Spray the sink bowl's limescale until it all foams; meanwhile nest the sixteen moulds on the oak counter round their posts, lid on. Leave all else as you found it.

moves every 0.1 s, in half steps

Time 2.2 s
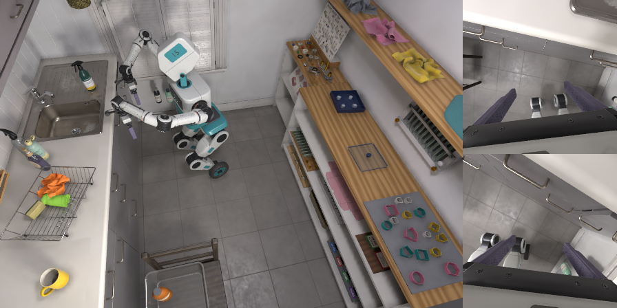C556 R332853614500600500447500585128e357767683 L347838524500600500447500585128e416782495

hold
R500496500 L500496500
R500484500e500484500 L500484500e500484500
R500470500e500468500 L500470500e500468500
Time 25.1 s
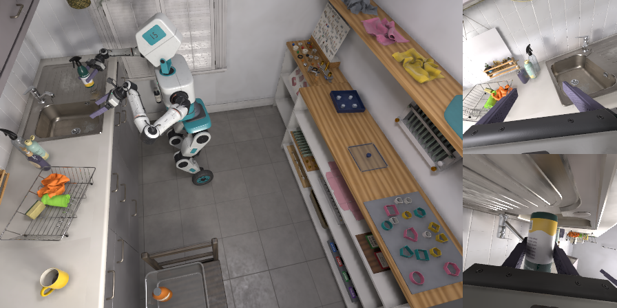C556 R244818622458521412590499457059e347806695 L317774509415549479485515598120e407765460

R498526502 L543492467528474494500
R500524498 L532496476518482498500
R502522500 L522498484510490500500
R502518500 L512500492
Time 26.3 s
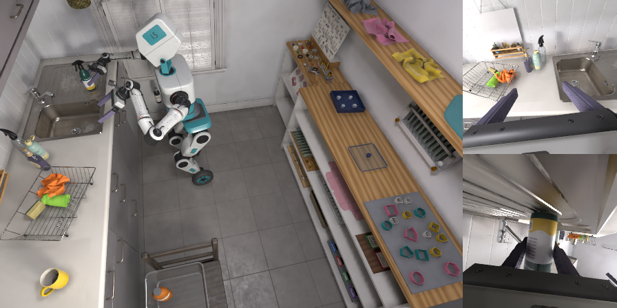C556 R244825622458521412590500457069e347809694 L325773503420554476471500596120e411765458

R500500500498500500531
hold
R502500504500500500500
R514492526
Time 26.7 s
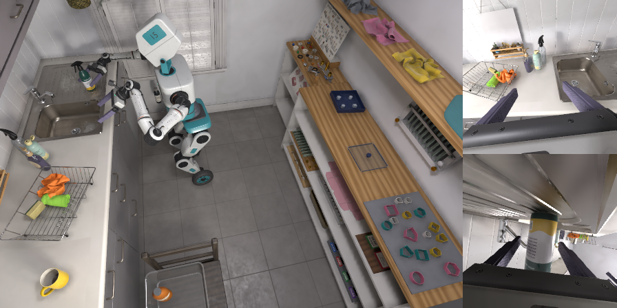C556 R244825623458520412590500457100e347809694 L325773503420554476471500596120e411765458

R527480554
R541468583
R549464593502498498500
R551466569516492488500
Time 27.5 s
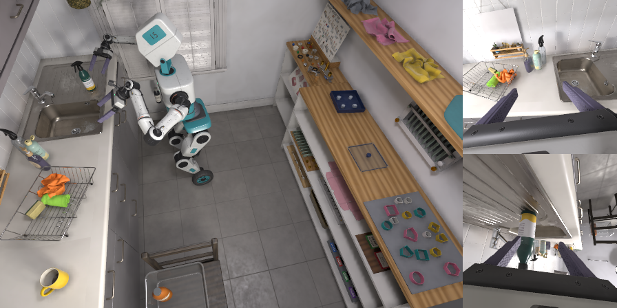C556 R267813640475551418594493467100e357790708 L325773503420554476471500596120e411765458

R601468446536490483500
R603470438532492486500
R601472436528494488500
R601474434526494488500
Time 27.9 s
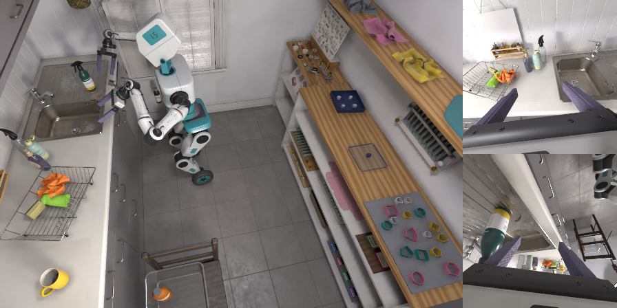C556 R289806628485573433595491470100e359785709 L325773503420554476471500596120e411765458

R599474433524494490500
R587478441520494492500
R573484453518496494500
R555490465514496494500
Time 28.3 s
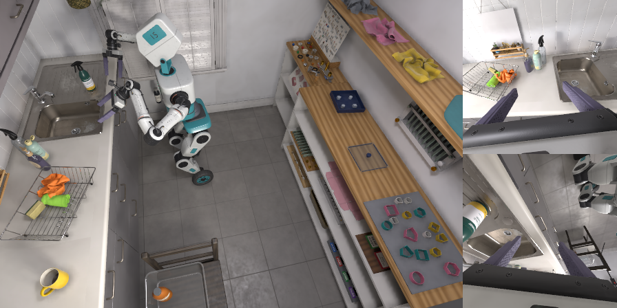C556 R308802616491584446595492471100e350787703 L325773503420554476471500596120e411765458

R538492477508496496500
R520496488
R506498496500500498500
R500500500500500498500
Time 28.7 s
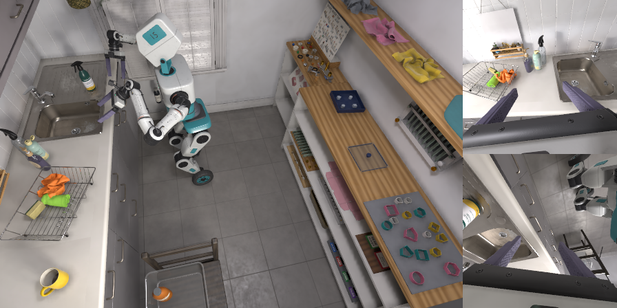C556 R313801613492586450596492472100e346788700 L325772503420554476471500596120e411765458

hold
hold
B500500502
B500500506
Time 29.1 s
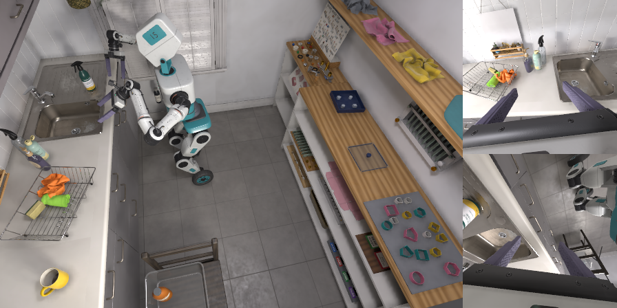C556 R313801613493586450596491472100e346788700 L325773503420554476471500596120e412765458

B500500511
B500500515
B500500519
B500500524
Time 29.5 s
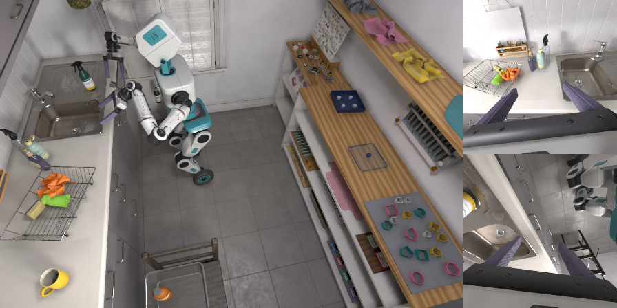C556 R312801609495586449597491475100e341788696 L328773499421554473467500595120e417765457

R500500498 B500500528
B500500532
B500500536
B500500540
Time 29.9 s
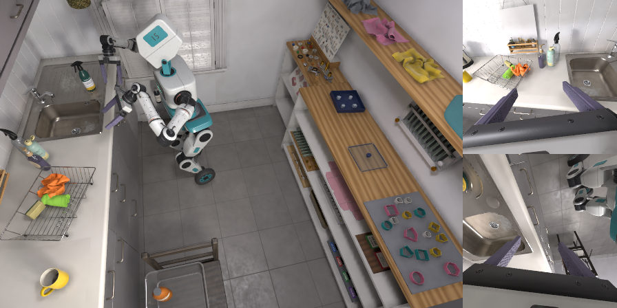C556 R311801596500586449599491486100e331788687 L338773489424554465458500591120e430765456

L502500498 B500500543
R500500498 B500500547
B500500551
B500500555
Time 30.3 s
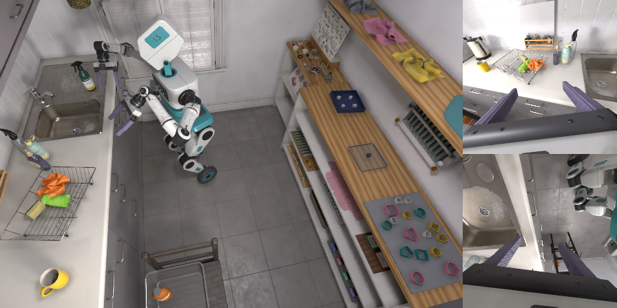C556 R311801579508586450600491500100e318788672 L353773477430554454445500584120e449765458

B500500558
B500500561
B500500564
B500500567
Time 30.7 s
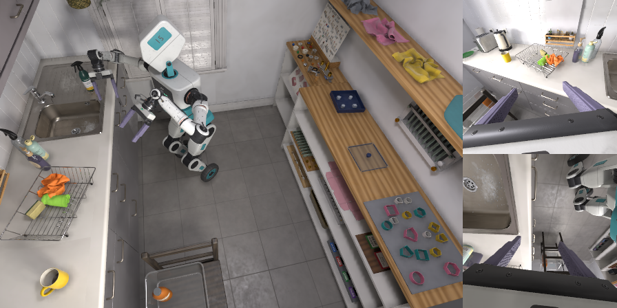C556 R315801557517586452598491518100e305788650 L375773465439554442431500572120e473765464

B500500570
B500500572
B500500574
B500500577
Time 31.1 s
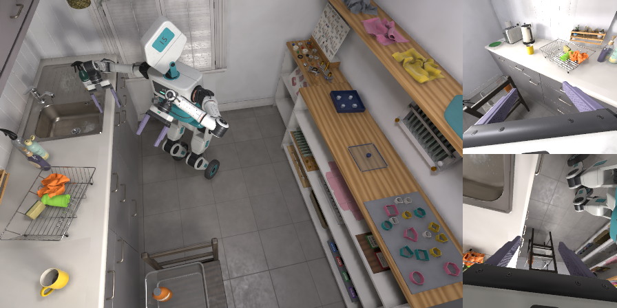C556 R325801533527586457592491539100e295788621 L404773456453554430417500555120e499765476

L502500500 B500500579
B500500580
R502500500 B500500582
B500500583
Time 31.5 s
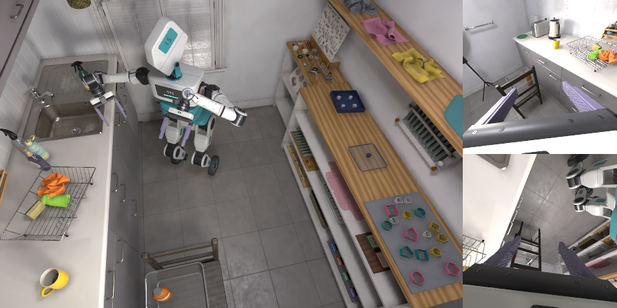C556 R342801509537586465579491560100e291788587 L437773454472554421406500534120e525765497

L500500500502498500500 B500500584
B500500585
B500500587
B500500587
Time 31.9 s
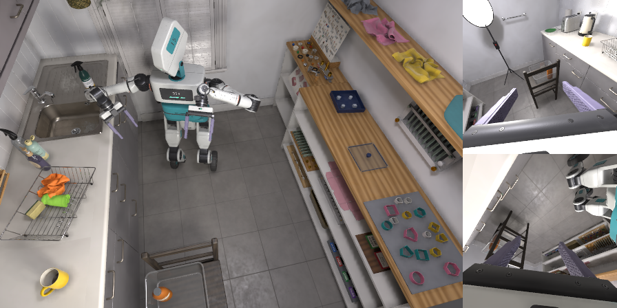C556 R365801489544586475561491579100e296788551 L472773460494555417400500507120e545764524

B500500587
B500500586
B500500586
B500500586
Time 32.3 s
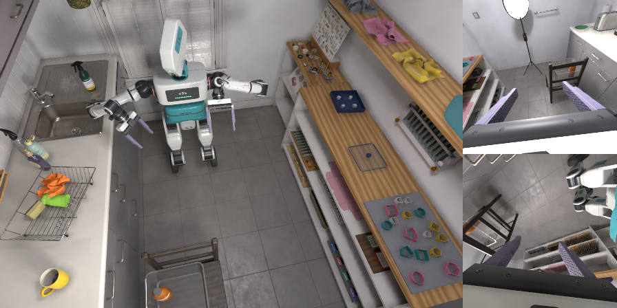C556 R394801476549586488538491592100e311788518 L504773476516555418402500481120e558765557

B500500586
B500500585
B500500584
B500500582
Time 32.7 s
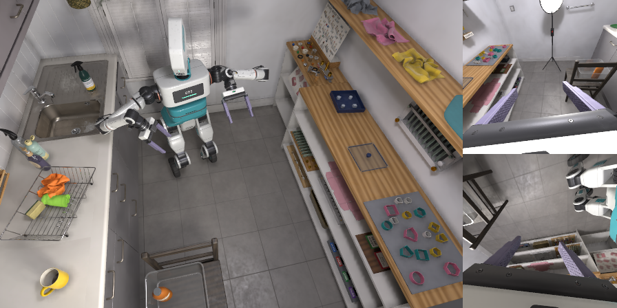C556 R424801470551586501513491599100e333788489 L531773499536555425410500456120e562765591

B500500581
B500500579
B500500577
B500500575
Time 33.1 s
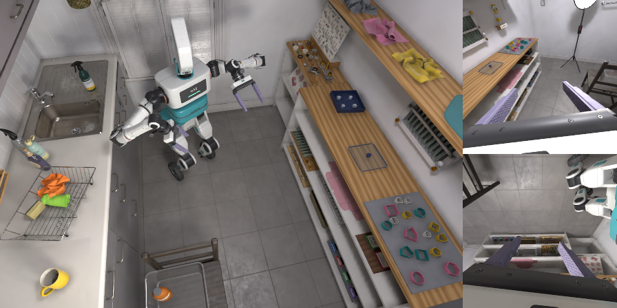C556 R453801473549586513489491599100e360788469 L550773526553555436423499436120e558765623

B500500573
B500500571
B500500568
B500500565
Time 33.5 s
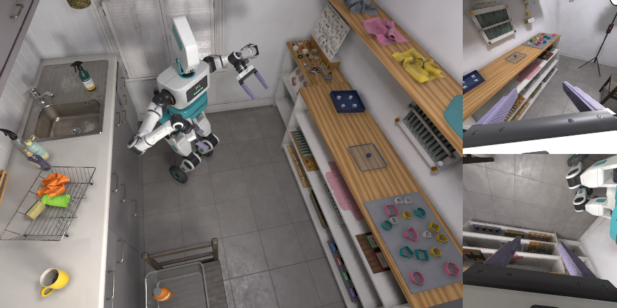C556 R475801479546586522470491595100e388788457 L560773551565555447437499422120e547765650

B500500562
B500500559
L500500498 B500500555
B500500552
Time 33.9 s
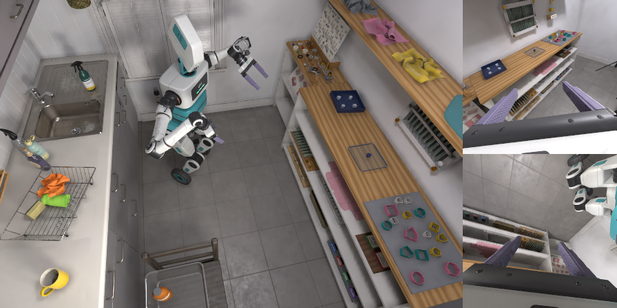C556 R496801491540586531451491587100e412788452 L565773578574555462454499411120e534764670

R498500498 B500500548
B500500545
B500500541
B500500537
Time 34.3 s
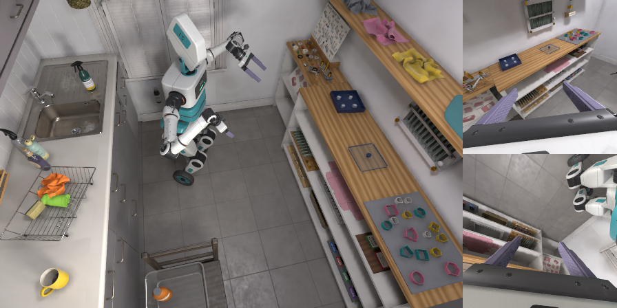C556 R508801500536586536441491580100e431788451 L565773595578555471466500406120e522764684

B500500533
B500500529
B500500524
L500500498 B500500520
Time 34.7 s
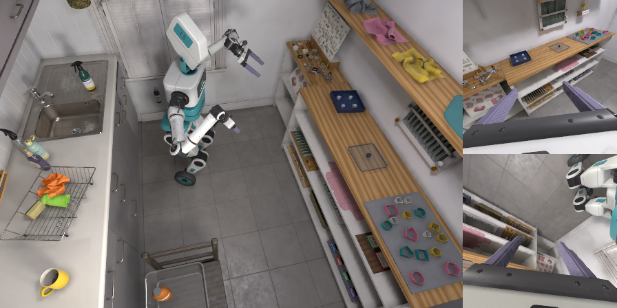C556 R516801508532586539434491574100e444788451 L564773608581555479475500403120e513764692

Le496492504 B500500516
R498500498 B500500512
B500500508
L500500498500502500500
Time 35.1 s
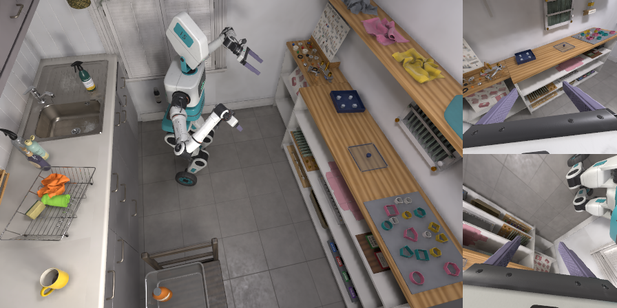C556 R520801512531586541430491571100e448788452 L563773614582555483480500402120e509763695

hold
L500500500
hold
hold
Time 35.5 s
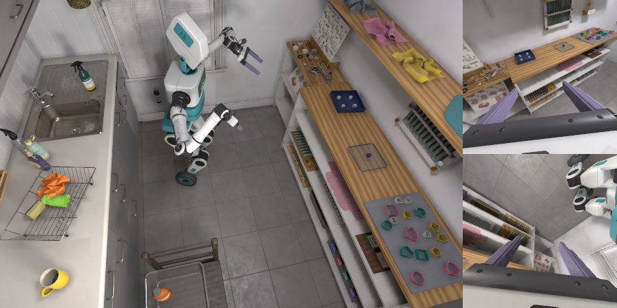C556 R520801512531586541430491571100e448788452 L563773614582555482479500402120e508764696

B501500500
B505500498
B511500496
B518500493
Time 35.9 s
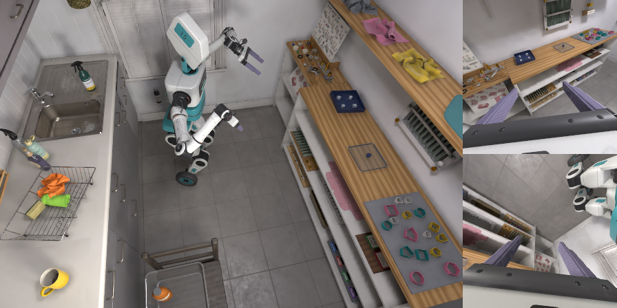C556 R521801511531586541431491571100e450788451 L565772613582555482478500402120e511764695

B525500491
B531500489
B537499487
B542499485
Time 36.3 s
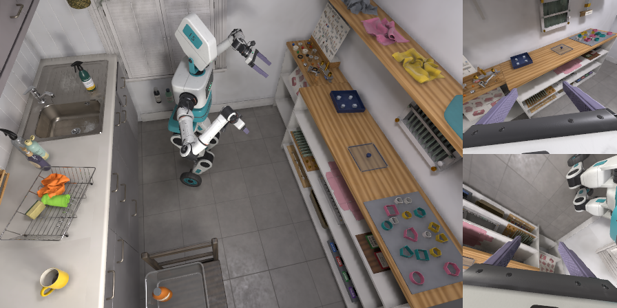C556 R531801506532586539433491574100e458788449 L578772606581555479475500403120e527764690

B547499484
B551499482
B556499480
B560499478
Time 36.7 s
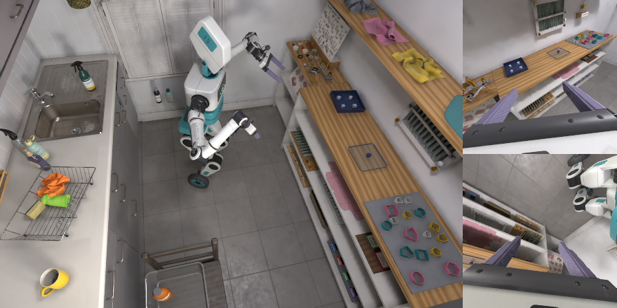C556 R549801497534586538437491577100e472788443 L601772594580555475470500405120e555764680

B563499477
B566499476
L500500498 B568499476
B570498475
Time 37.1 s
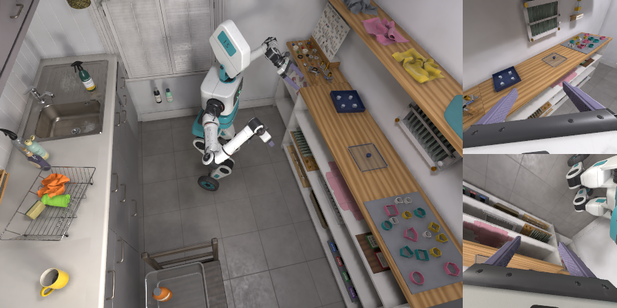C556 R570801483537586535443491582100e490788435 L629772576578555469463500407120e589764666

B572498474
B573498474
B573498474
B572498474
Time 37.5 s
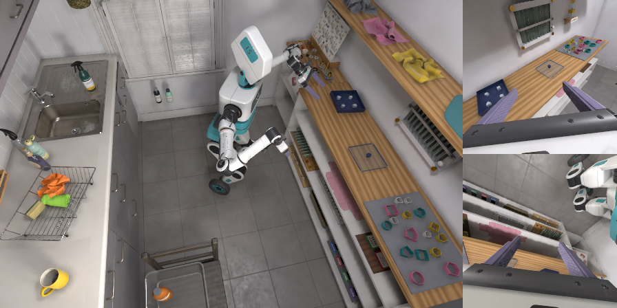C556 R592801466540586532449491586100e509788425 L659773554575555463456500410120e626763647

B571498474
R498500500 B570499475
B568499476
R500500500 B565499477
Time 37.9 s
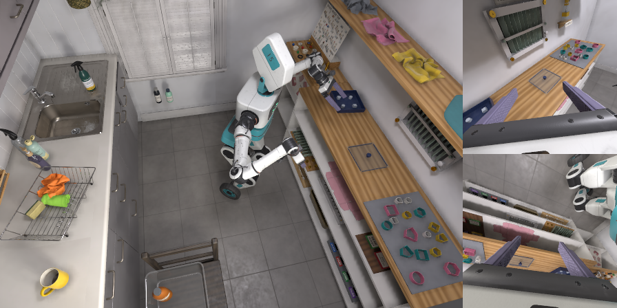C556 R613801448542586529456491589100e526788414 L686773531572555457449500414120e660763626

B561498478
B558499479
B554499480
B550499482
